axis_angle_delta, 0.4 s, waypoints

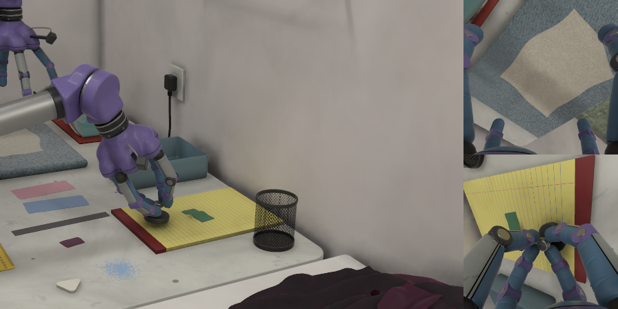R 711 -351 57, 48 -7 -87, -52 78 -34, 18, tips 0 -16 179, 21 0 179, 0 22 180, -16 0 180. L 604 258 151, 0 0 -100, 0 -100 0, 195, tips 0 110 179, 110 0 179, 0 -110 179, -110 0 179. Camera 111 -1534 621, 51 79 -33, 85 -53 5

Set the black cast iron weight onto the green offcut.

right position: 1.2 0.0 2.3; gripper: 0.0; thumb: 0.0 2.6 -1.6; index: -3.7 -0.1 -2.5; middle: 0.0 -3.7 -2.5; ring: 3.3 0.0 -2.5
left position: 0.0 0.0 0.0
